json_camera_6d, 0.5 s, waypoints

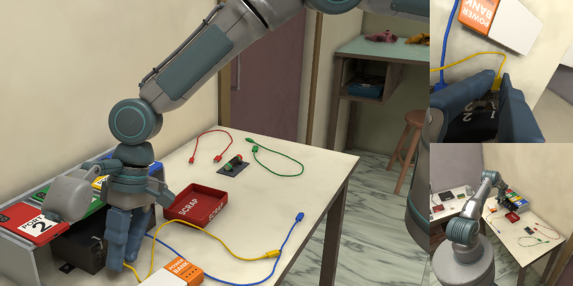R -170 205 730, -16 98 14, -50 4 -87, 14. Camera 526, -1 -91 -41
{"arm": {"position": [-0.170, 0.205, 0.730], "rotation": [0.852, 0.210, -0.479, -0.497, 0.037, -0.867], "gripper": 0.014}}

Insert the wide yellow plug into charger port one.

{"arm": {"position": [-0.180, 0.201, 0.737], "rotation": [0.851, 0.202, -0.484, -0.500, 0.035, -0.865], "gripper": 0.009}}
